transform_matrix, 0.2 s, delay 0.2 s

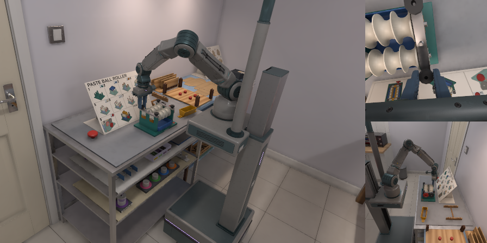R 483 227 150, 0 0 -100, 6 100 0, 24. Base. Camera -427 1211 804, 47 -74 -48, -80 -58 12
matrix: -0.998 0.060 -0.001 0.483 0.060 0.998 0.004 0.227 0.001 0.004 -1.000 0.150; gripper: 0.024
base: 0.000 0.000 0.000

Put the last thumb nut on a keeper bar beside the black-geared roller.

matrix: -0.998 0.058 -0.001 0.483 0.058 0.998 0.003 0.227 0.001 0.003 -1.000 0.150; gripper: 0.034
